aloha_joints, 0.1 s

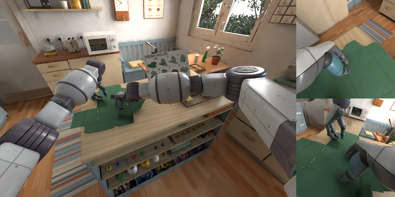R joints 107 40 -99 102 43 -50 88, 800 -32 26, 5 31 -95, 100 -1 5, 74, tips 22 11 154, 30 105 155, 6 105 154. L joints 93 8 -52 51 35 -98 120, 968 58 40, 15 -42 -90, -7 -91 41, 16, tips 21 -40 153, 30 -76 155, 5 -78 155. Torso joints 459. Base. Head -19 38. Camera 206 -29 550, 75 -26 -61, -33 -95 0
[1.631, 0.141, -0.905, 0.883, 0.614, -1.716, 2.090, 0.14, 0.021, -0.040, 0.153, 0.030, -0.076, 0.155, 0.005, -0.078, 0.155, 1.876, 0.691, -1.727, 1.781, 0.755, -0.878, 1.534, 0.62, 0.022, 0.011, 0.154, 0.030, 0.105, 0.155, 0.006, 0.105, 0.154, 0.459, 0.000, 0.000, 0.000, -0.332, 0.661]

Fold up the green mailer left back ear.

[1.618, 0.188, -0.825, 0.883, 0.671, -1.633, 2.021, 0.14, 0.021, -0.040, 0.153, 0.030, -0.075, 0.155, 0.005, -0.079, 0.156, 1.851, 0.684, -1.732, 1.774, 0.713, -0.872, 1.559, 0.57, 0.021, 0.016, 0.153, 0.030, 0.101, 0.155, 0.005, 0.103, 0.155, 0.458, 0.000, 0.000, 0.000, -0.330, 0.661]
